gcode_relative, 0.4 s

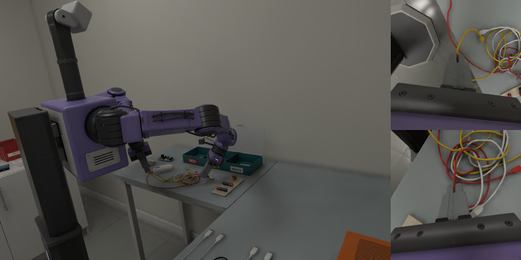R 489 -119 43, -47 37 -80, 62 79 0, 2. L 295 45 99, 21 1 -98, 88 -43 19, 2. Base. Camera -226 -1012 573, 59 76 -26, 76 -64 -12

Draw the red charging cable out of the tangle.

T1 G91 G1 X0.0 Y0.0 Z0.0 A0.0 B0.0 C0.0 S0.0
T2 G91 G1 X-4.4 Y-6.8 Z-25.2 A-2.4 B-0.2 C22.2 S0.3
